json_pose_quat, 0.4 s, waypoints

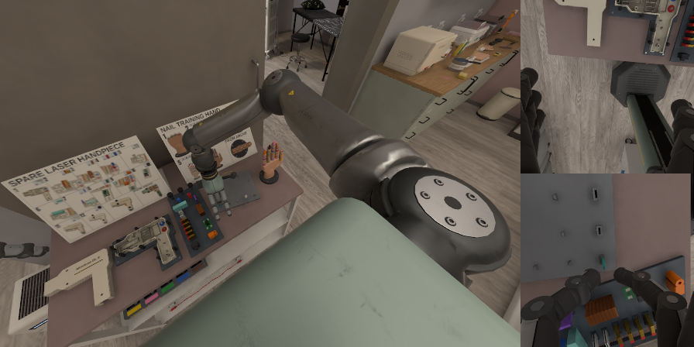R 513 -103 80, -15 3 -99, -96 22 16, 13, tips 0 -16 145, 23 98 133, 0 14 146, -23 101 130. L 427 340 390, 0 0 -100, 0 -100 0, 126, tips 0 76 145, 23 -74 147, 0 -74 147, -23 -74 147. Base. Head -35 53. Camera 116 -41 746, 49 -34 -80, -57 -82 0
{"right": {"position": [0.513, -0.103, 0.080], "rotation": [0.051, 0.620, -0.781, -0.059], "gripper": 0.013, "thumb": [0.000, -0.016, 0.145], "index": [0.023, 0.098, 0.133], "middle": [0.000, 0.014, 0.146], "ring": [-0.023, 0.101, 0.130]}, "left": {"position": [0.427, 0.340, 0.390], "rotation": [0.001, 1.000, 0.000, -0.001], "gripper": 0.126, "thumb": [0.000, 0.076, 0.145], "index": [0.023, -0.074, 0.147], "middle": [0.000, -0.074, 0.147], "ring": [-0.023, -0.074, 0.147]}, "base": [0.000, 0.000, 0.000], "head": [-0.609, 0.926]}

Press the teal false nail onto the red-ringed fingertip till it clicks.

{"right": {"position": [0.513, -0.094, 0.073], "rotation": [0.047, 0.617, -0.784, -0.061], "index": [0.023, 0.105, 0.127], "middle": [0.000, 0.015, 0.146], "ring": [-0.023, 0.102, 0.129]}, "left": {"rotation": [0.000, 1.000, 0.000, 0.000]}}
